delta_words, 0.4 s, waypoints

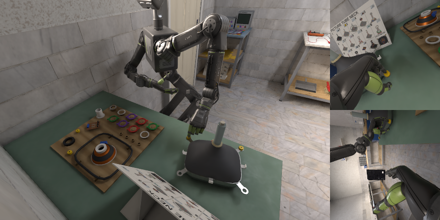R 39 476 895, 92 -34 20, 37 59 -72, 96, tips 15 -12 123, 21 106 124, 4 106 125, -13 107 122, -28 104 102. L 115 589 553, -22 98 -4, 41 13 90, 18, tips 15 -25 125, 14 -71 125, 7 -43 74, -10 -40 66, -22 -39 59. Base. Camera 650, -2 62 78, 100 3 0

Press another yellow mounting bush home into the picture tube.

R near 2 tipaway 0 L down 16 away 5 tipaway 2 tipright 1 close 14t500500500i502508500m500500500r500500500l500500500 B500500500
